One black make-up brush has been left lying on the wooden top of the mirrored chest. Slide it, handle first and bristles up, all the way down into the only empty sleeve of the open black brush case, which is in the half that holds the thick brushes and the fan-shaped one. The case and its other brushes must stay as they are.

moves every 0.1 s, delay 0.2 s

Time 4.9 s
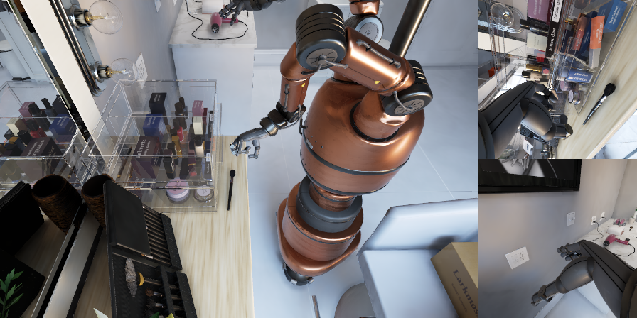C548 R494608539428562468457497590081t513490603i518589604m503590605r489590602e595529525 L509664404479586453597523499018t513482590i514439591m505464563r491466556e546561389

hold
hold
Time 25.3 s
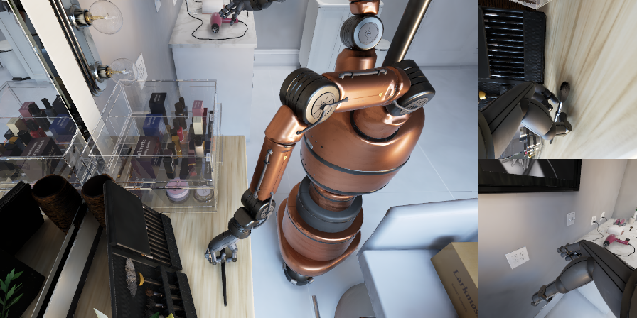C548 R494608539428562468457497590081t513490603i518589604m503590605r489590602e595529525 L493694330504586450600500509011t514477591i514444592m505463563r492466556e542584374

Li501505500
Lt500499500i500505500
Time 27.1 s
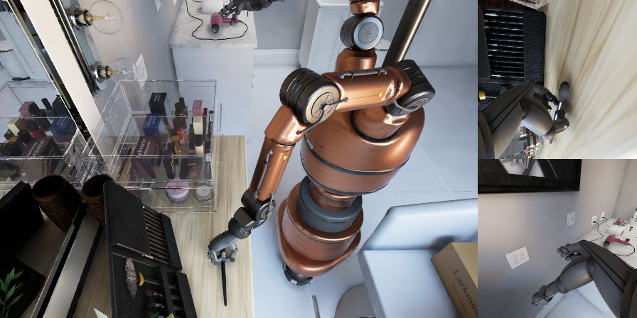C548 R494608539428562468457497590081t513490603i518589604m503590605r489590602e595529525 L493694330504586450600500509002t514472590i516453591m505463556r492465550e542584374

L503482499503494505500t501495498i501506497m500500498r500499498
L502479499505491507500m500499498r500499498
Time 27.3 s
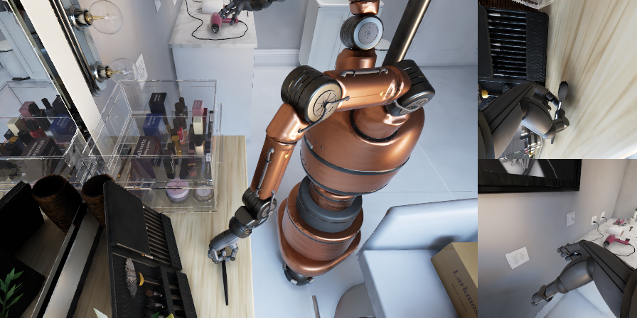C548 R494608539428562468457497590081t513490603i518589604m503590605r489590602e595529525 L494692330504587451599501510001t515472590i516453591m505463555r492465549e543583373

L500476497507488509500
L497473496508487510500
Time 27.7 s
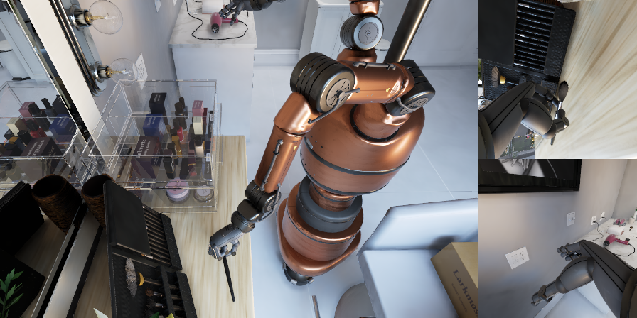C548 R494608539428562468457497590081t513490603i518589604m503590605r489590602e595529525 L494682329501591459596511525002t515472590i516454592m505462553r492464547e547575372

L491470496508487511500
L489470495507487510500
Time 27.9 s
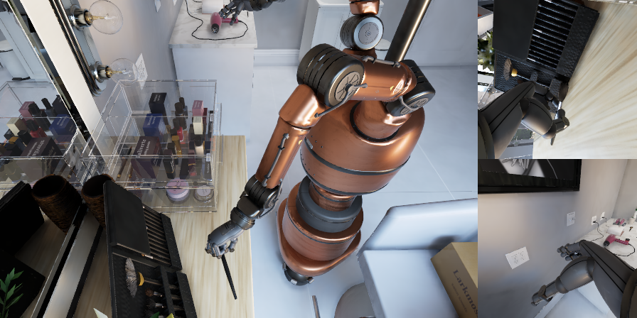C548 R494608539428562468457497590081t513490603i518589604m503590605r489590602e595529525 L493676328497593464592516535002t515472590i516454592m505462553r492464547e549570371

L486470495507487510500
L484470494508486510500
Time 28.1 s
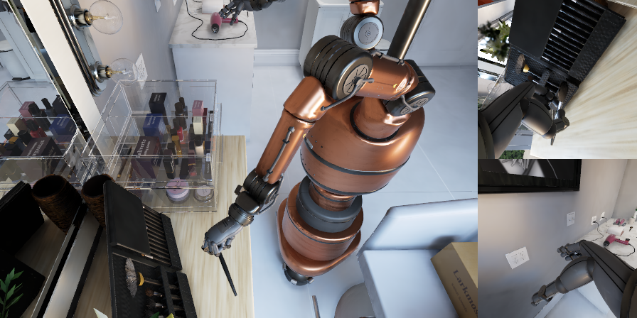C548 R494608539428562468457497590081t513490603i518589604m503590605r489590602e595529525 L491669328493595470587521545002t515472590i516454592m505462553r492464547e551566370

L483470493508486510500
L482470493507487511500
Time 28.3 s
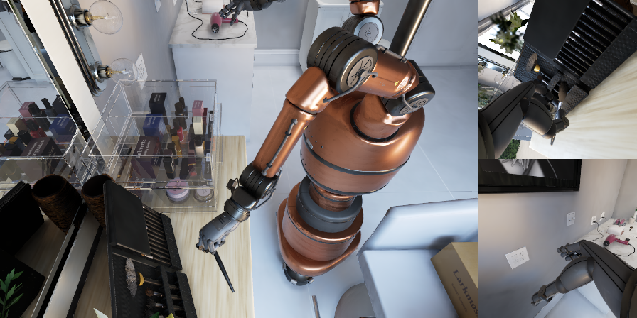C548 R494608539428562468457497590081t513490603i518589604m503590605r489590602e595529525 L487663327488596474580525555002t515472590i516454592m505462553r492464547e553563371

L481471493507487511500
L481472492507487510500
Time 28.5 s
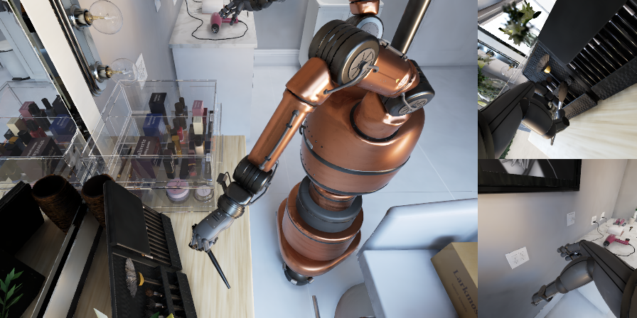C548 R494608539428562468457497590081t513490603i518589604m503590605r489590602e595529525 L483656325483596479571527565002t515472590i516454592m505462553r492464547e553561373

L480473493507487510500
L479475493507487511500
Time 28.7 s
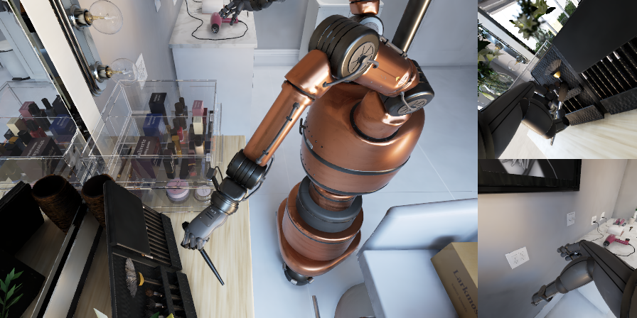C548 R494608539428562468457497590081t513490603i518589604m503590605r489590602e595529525 L479650324477596482562529573002t515472590i516454592m505462553r492464547e553559375

L479477492508486511500e489505518
L480478492508486510500e488507517
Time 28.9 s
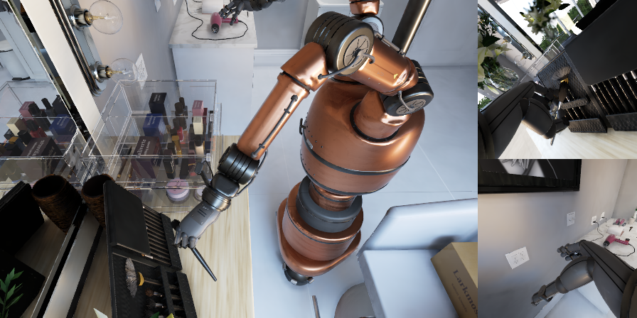C548 R494608539428562468457497590081t513490603i518589604m503590605r489590602e595529525 L474644322471595485552529580002t515472590i516454592m505462553r492464547e552559378

L479479493507487510500e494507503
L479482493507487511500e501507489
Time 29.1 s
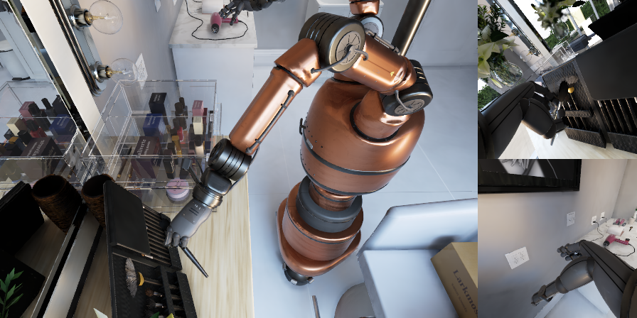C548 R494608539428562468457497590081t513490603i518589604m503590605r489590602e595529525 L469639321465593488541527587002t515472590i516454592m505462553r492464547e550560382

L482486492508487511500i501506497e501509484
L482487492508487511500e499511487
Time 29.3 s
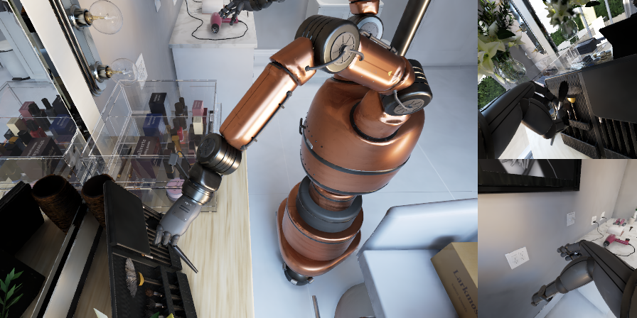C548 R494608539428562468457497590081t513490603i518589604m503590605r489590602e594529525 L464635320459591489531525592002t515472590i516454592m505462553r492464547e548561384

L482490493508487510500t500493497i501507496e496515490
L483493494508487510500t501492497i502508495
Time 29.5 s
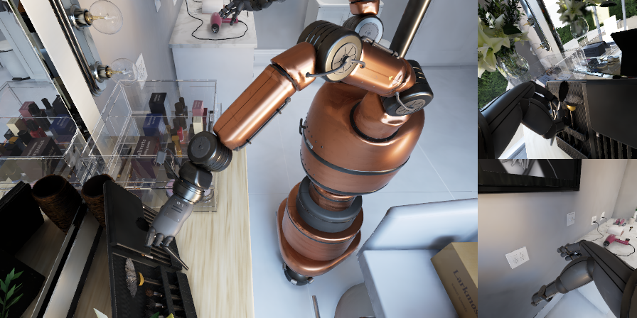C548 R494608539428562468457497590081t513490603i518589604m503590605r489590602e595529525 L460631318453588490520521596002t515472590i516454592m505462553r492464547e549563380

L484496493507486511500t501491496i502509494
L486498493507487511500t502490495i502510493
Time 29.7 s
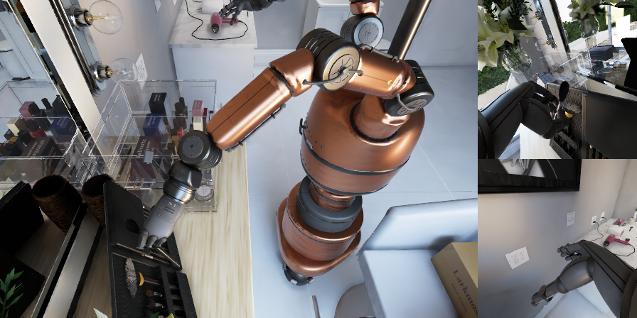C548 R494608539428562468457497590081t513490603i518589604m503590605r489590602e595529525 L456629316447584491509516598002t514472590i516454592m505462553r492464547e548566378

L489501494506489509500t502489495i501511493
L493503495505491507500t502490496i501510494
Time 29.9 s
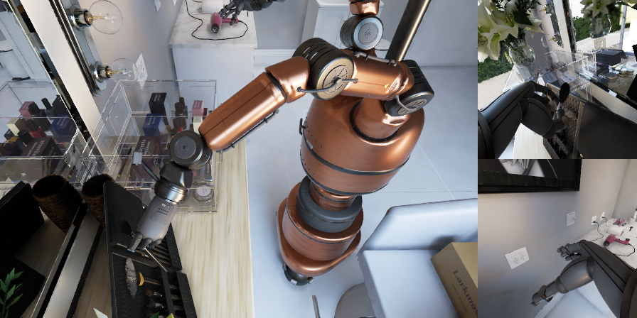C548 R494608539428562468457497590081t513490603i518589604m503590605r489590602e595529525 L452629315441580490497511599000t514471590i518454591m505462553r492464547e546570377

L495503497504494506500t501493498i501508496
L497502498502496504500t501496499i501505497
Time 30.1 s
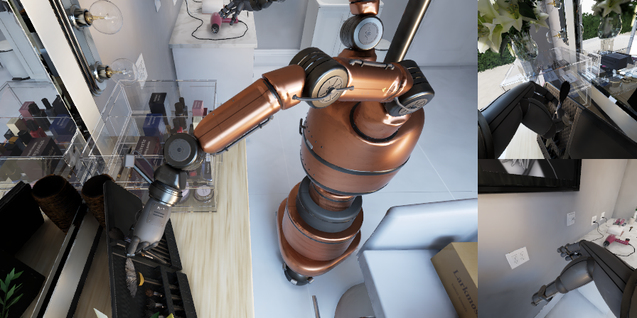C548 R494608539428562468457497590081t513490603i518589604m503590605r489590602e595529525 L450629314437577488489506599000t515471590i516454591m505462553r492464547e545575376

hold
L500499500500499500500
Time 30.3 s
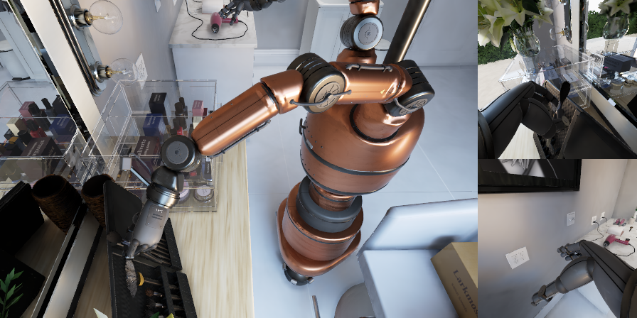C548 R494608539428562468457497590081t513490603i518589604m503590605r489590602e595529525 L449630313435575488485502599001t514471590i515454592m505462553r492464547e544577375

hold
hold
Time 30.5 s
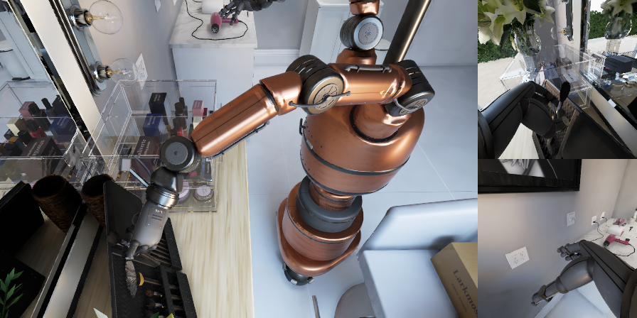C548 R494608539428562468457497590081t513490603i518589604m503590605r489590602e595529525 L449630313435575487483502599002t515472591i516454592m505462553r492464547e543579375

L499503499500500502500
L498507498500501503500
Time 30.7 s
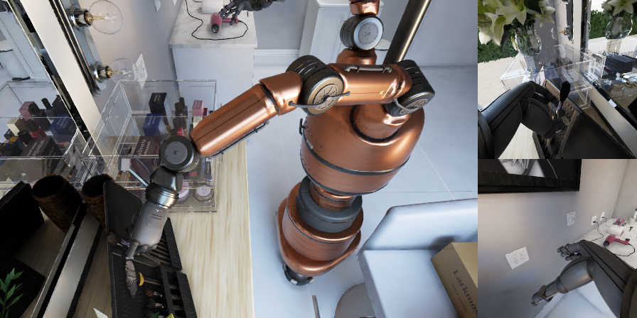C548 R494608539428562468457497590081t513490603i518589604m503590605r489590602e595529525 L449630313435575487483502599002t515472591i516454592m505462553r492464547e543579375

L498509497499501504500
L499509496499500505500
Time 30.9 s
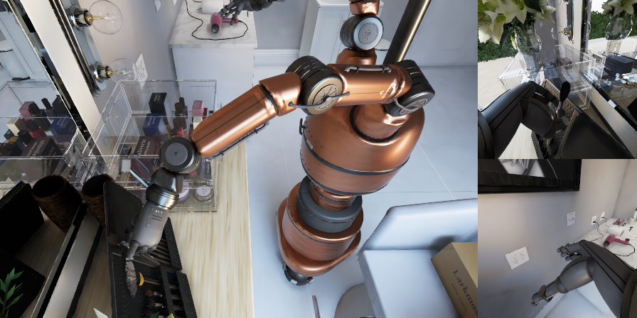C548 R494608539428562468457497590081t513490603i518589604m503590605r489590602e595529525 L448631313433573487483502599002t515472591i516454592m505462553r492464547e543579375

L500509498499500506500
L502507499499500505500
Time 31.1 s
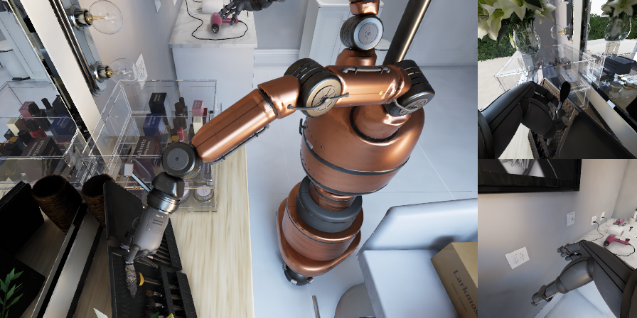C548 R494608539428562468457497590081t513490603i518589604m503590605r489590602e595529525 L448633312431571487484502599002t515472591i516454592m505462553r492464547e543580375

L504505500499500504500
L504503500
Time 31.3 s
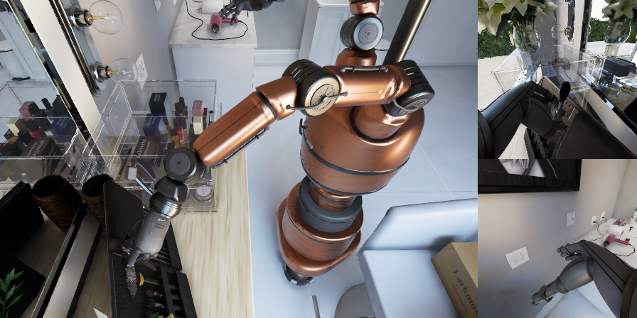C548 R494608539428562468457497590081t513490603i518589604m503590605r489590602e595529525 L448635311428568487484502599002t515472591i516454592m505462553r492464547e542581376

L502501500500500501500
L501500500
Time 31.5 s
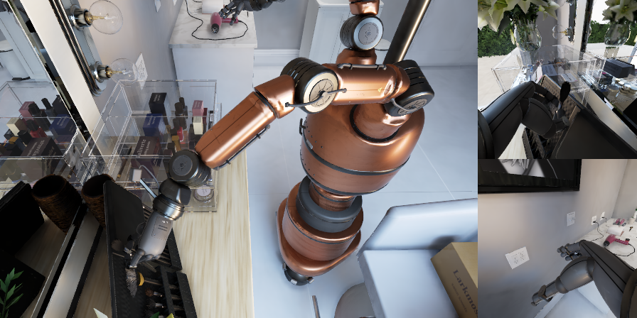C548 R494608539428562468457497590081t513490603i518589604m503590605r489590602e595529525 L448636311426566486484502599002t515472591i516454592m505462553r492464547e542580378

hold
hold
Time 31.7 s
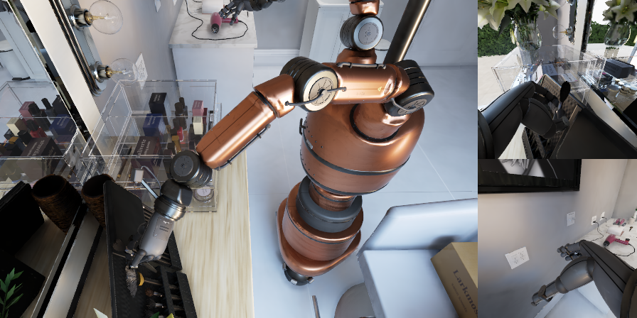C548 R494608539428562468457497590081t513490603i518589604m503590605r489590602e595529525 L449636311426566487484502599002t515472591i516454592m505462553r492464547e542580378

L500501501
L500502501499501500500
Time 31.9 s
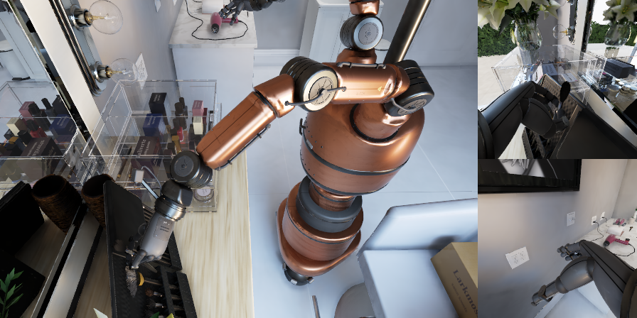C548 R494608539428562468457497590081t513490603i518589604m503590605r489590602e595529525 L449636311426566486484502599002t515472591i516454592m505462553r492464547e542580378

L501505501
L502507501
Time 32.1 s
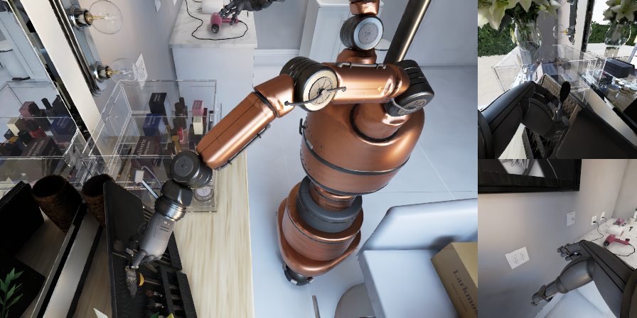C548 R494608539428562468457497590081t513490603i518589604m503590605r489590602e595529525 L449636311426566486484502599002t515472591i516454592m505462553r492464547e541580379

L503510501500501500500
L504512501
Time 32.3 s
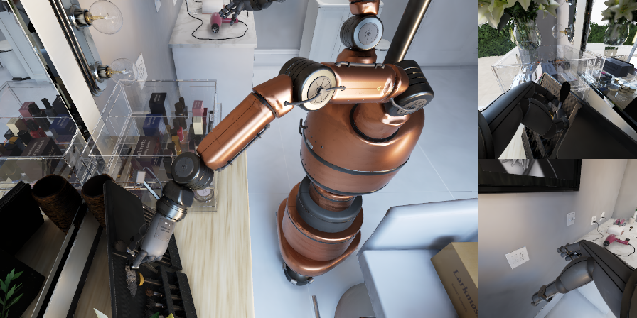C548 R494608539428562468457497590081t513490603i518589604m503590605r489590602e595529525 L449638312426566487485503599002t515472591i516454592m505462553r492464547e541580379

L505514501500501499500
L504515502501502498500
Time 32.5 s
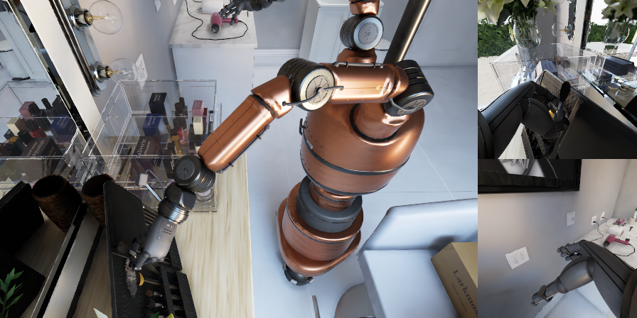C548 R494608539428562468457497590081t513490603i518589604m503590605r489590602e595529525 L450640312426566487485503599002t515472591i516454592m505462553r492464547e541581380

L502516501502502496500
L502517500503501494500
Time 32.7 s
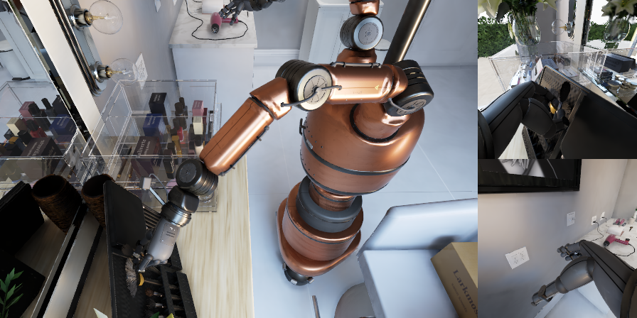C548 R494608539428562468457497590081t513490603i518589604m503590605r489590602e595529525 L450644312426566488486503599002t515472591i516454592m505462553r492464547e540582381

L502515499503500495500
L503512500502499497500
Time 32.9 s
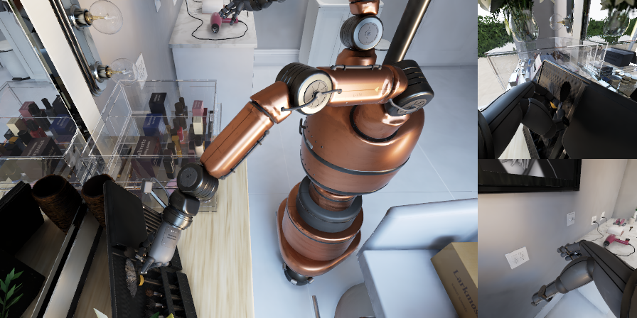C548 R494608539428562468457497590081t513490603i518589604m503590605r489590602e595529525 L451647313428569490488501599002t515472591i516454592m505462553r492464547e540583380

L502509501501499498500
L502506501501500498500
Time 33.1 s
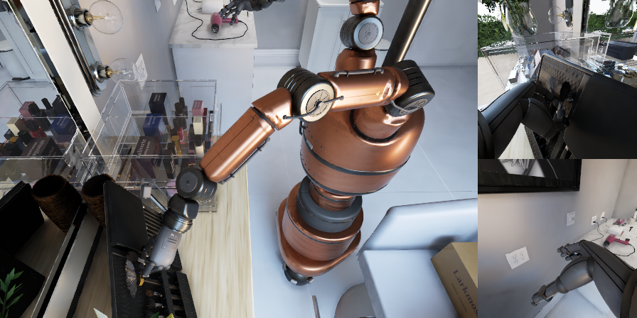C548 R494608539428562468457497590081t513490603i518589604m503590605r489590602e595529525 L451651312431572492487500599002t515472591i516454592m505462553r492464547e541585377

L501503500
hold
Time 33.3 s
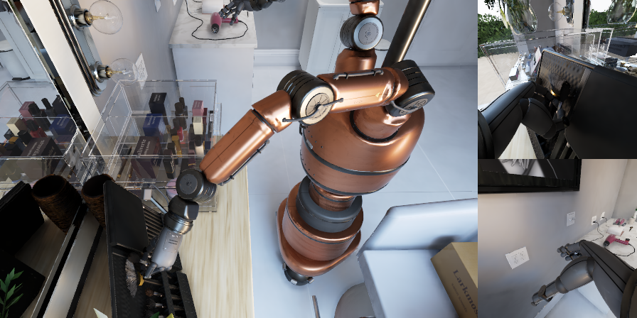C548 R494608539428562468457497590081t513490603i518589604m503590605r489590602e595529525 L452653313432573492487499599002t515472591i516454592m505462553r492464547e541587376

hold
hold
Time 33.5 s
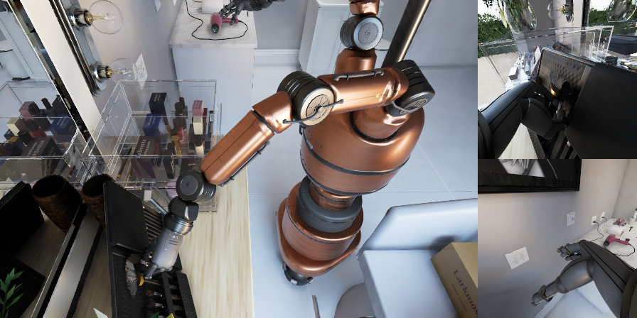C548 R494608539428562468457497590081t513490603i518589604m503590605r489590602e595529525 L452653313432573492487499599002t515472591i516454592m505462553r492464547e541587375

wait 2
L502501500
L502503499
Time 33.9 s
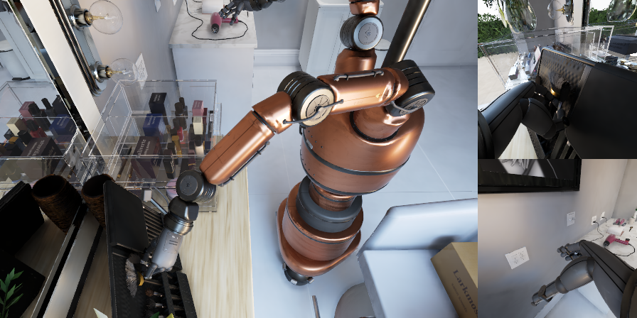C548 R494608539428562468457497590081t513490603i518589604m503590605r489590602e595529525 L452653313432573492487499599002t515472591i516454592m505462553r492464547e541587375

L502504500501499500500
L503506500
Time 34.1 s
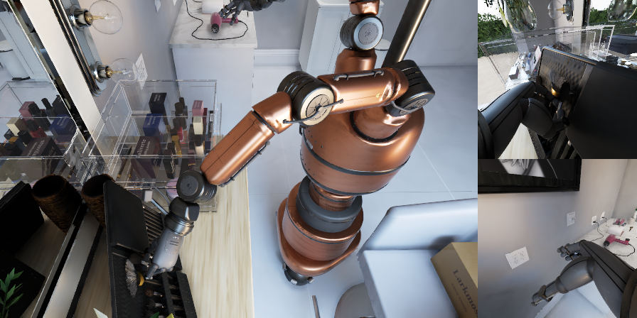C548 R494608539428562468457497590081t513490603i518589604m503590605r489590602e595529525 L452654313432573492487499599002t515472591i516454592m505462553r492464547e541587376

L504508500501500499500
L504511501501500499500
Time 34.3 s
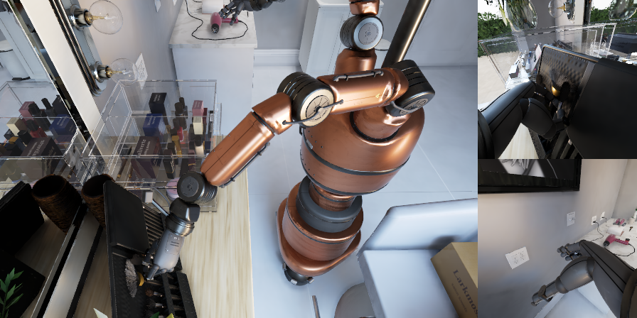C548 R494608539428562468457497590081t513490603i518589604m503590605r489590602e595529525 L453655313432573492486498599002t515472591i516454592m505462553r492464547e541587375

L505514501501499499500
L506514501501499499500
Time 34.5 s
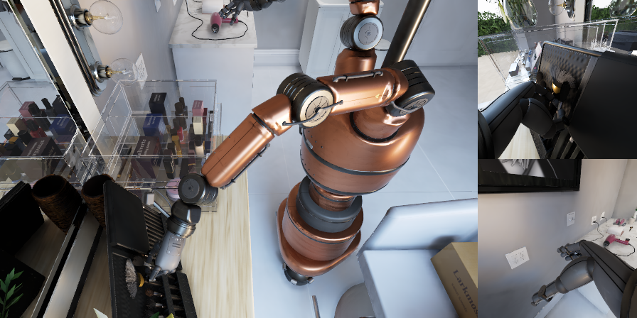C548 R494608539428562468457497590081t513490603i518589604m503590605r489590602e595529525 L453657313433574493486498599002t515472591i516454592m505462553r492464547e541588375

L505512501500498499500
L504509501499497499500e496506508
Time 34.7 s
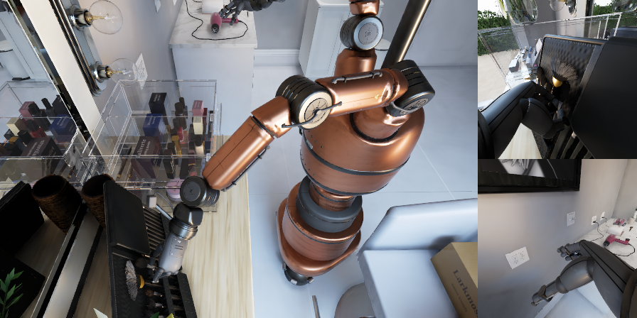C548 R494608539428562468457497590081t513490603i518589604m503590605r489590602e595529525 L454660313434574493486497599002t515472591i516454592m505462553r492464547e541589375

L503506501499497499500
L502504502
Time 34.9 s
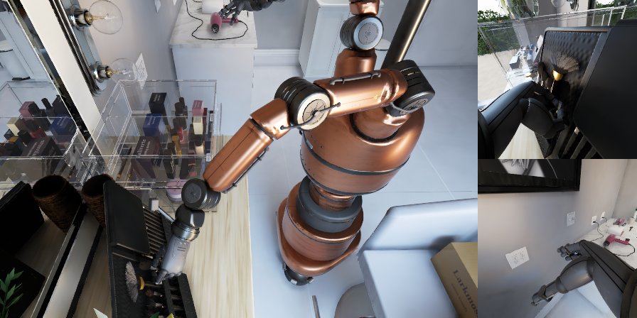C548 R494608539428562468457497590081t513490603i518589604m503590605r489590602e595529525 L455663313434575491484497599002t515472591i516454592m505462553r492464547e540591376

L502502501500499500500
L501500500
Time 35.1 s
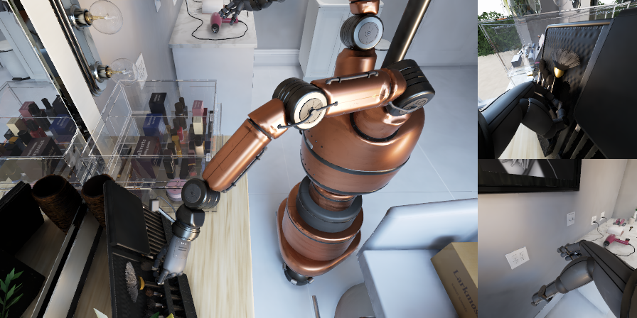C548 R494608539428562468457497590081t513490603i518589604m503590605r489590602e594529525 L456664313435575490482498598002t515472591i516454592m505462553r492464547e539592378

hold
hold
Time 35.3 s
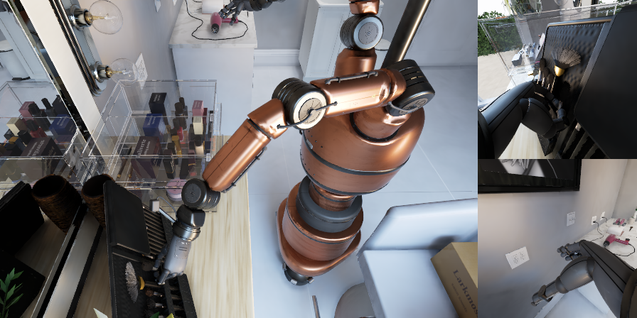C548 R494608539428562468457497590081t513490603i518589604m503590605r489590602e594529525 L456664313435575489481498598002t515472591i516454592m505462553r492464547e539592378

hold
hold
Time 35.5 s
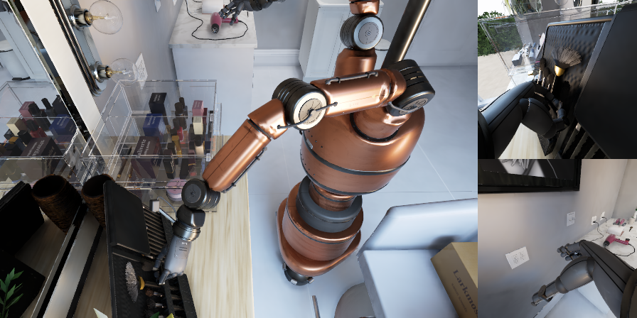C548 R494608539428562468457497590081t513490603i518589604m503590605r489590602e594529525 L456664313435575489481498598002t515472591i516454592m505462553r492464547e539592378

L501499500
hold
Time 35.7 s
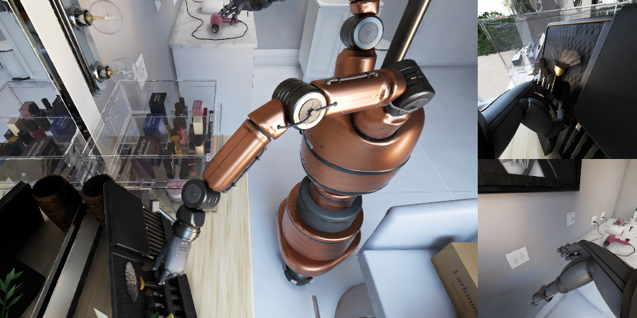C548 R494608539428562468457497590081t513490603i518589604m503590605r489590602e594529525 L456664313435575489481498598002t515472591i516454592m505462553r492464547e539592378

hold
Lt500497499i501503499
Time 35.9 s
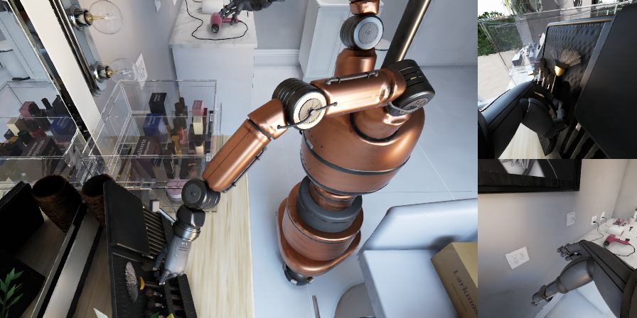C548 R494608539428562468457497590081t513490603i518589604m503590605r489590602e594529525 L456664313435575489481498598002t515472591i516454592m505462553r492464547e539592378

L500498501t501500500i500501500
Lt500502500i500498500
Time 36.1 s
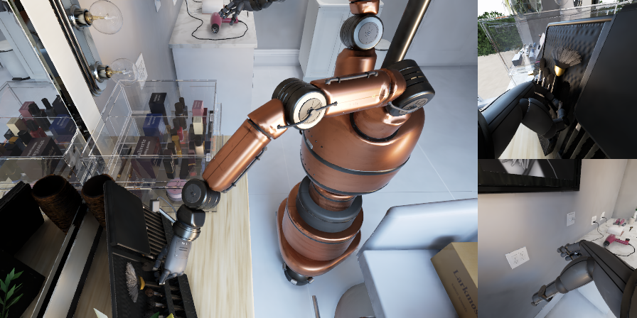C548 R494608539428562468457497590081t513490603i518589604m503590605r489590602e594529525 L456664313435575489481498598002t515472591i516454592m505462553r492464547e539592378

L501498502t500504500i499496500
L504497502
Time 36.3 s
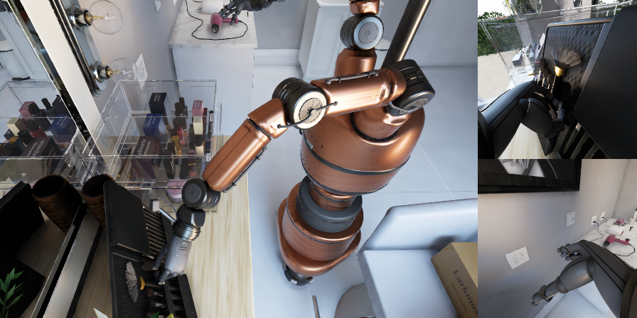C548 R494608539428562468457497590081t513490603i518589604m503590605r489590602e594529525 L456664313435575489481498598003t515473591i516453592m505462553r492464547e539592378

L506495502t500501500i500496500m500500501r500500501
L511490502t500499500m500501504r500501504
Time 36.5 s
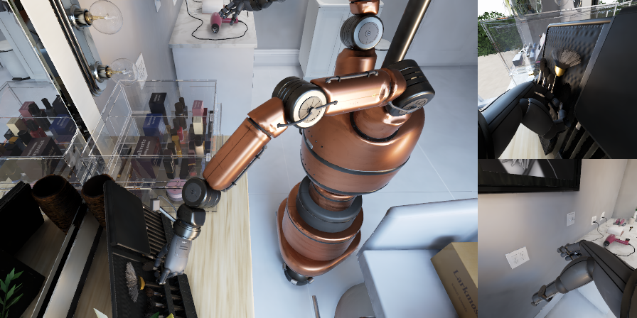C548 R494608539428562468457497590081t513490603i518589604m503590605r489590602e594529525 L457664314435575489481498598006t515475591i515451592m505462553r492464547e539591378

L518485502t499504500i499493500m500502506r500501504
L525479501t498508499i498489499m500501506r500501504
